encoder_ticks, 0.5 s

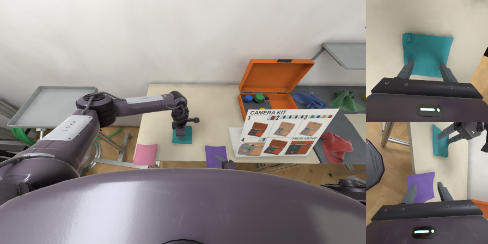R joints 9 72 -104 132 56 -27 -44, 248 -172 89, 66 26 -71, 73 -1 68, 55. L joints 66 12 -98 75 -71 -19 61, 437 14 32, -1 0 -100, -100 1 1, 68. Torso joints 832. Base. Head 0 60. Camera 121 -2 726, 49 0 -87, 0 -100 0
2149,2862,861,3553,2681,1736,1551,55,2797,2187,930,2904,1243,1829,2741,68,832,0,0,2048,2049,2733

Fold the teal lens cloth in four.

2149,2859,862,3553,2682,1733,1549,55,2792,2185,926,2894,1252,1829,2732,68,832,0,0,2048,2049,2733
